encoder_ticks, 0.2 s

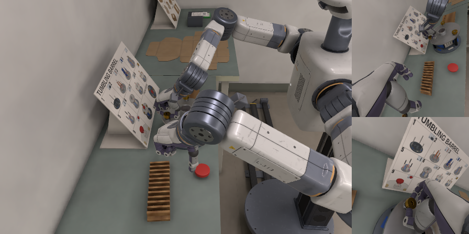R joints 107 0 -105 79 -107 87 -76, 596 70 120, 0 0 -100, 92 -40 0, 12, tips 16 28 106, 17 65 108, 7 45 63, -10 43 56, -22 42 51. L joints 125 74 -99 85 117 -84 -29, 510 419 285, 0 0 -100, -70 71 0, 63, tips 15 -8 124, 23 -86 126, 6 -85 126, -10 -41 66, -22 -39 59. Torso joints 625. Base. Camera 455 856 771, 11 -77 -63, -99 -10 -5
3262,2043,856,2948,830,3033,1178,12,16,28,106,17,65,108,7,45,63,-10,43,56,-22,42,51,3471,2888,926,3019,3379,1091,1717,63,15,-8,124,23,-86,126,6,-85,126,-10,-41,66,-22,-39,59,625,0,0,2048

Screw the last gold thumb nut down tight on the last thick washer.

3188,1952,936,2784,812,3251,1360,0,17,31,105,18,60,106,7,45,63,-10,44,56,-22,42,51,3472,2888,926,3020,3379,1091,1717,63,15,-7,124,23,-86,126,6,-86,126,-10,-41,66,-21,-39,59,625,0,0,2048
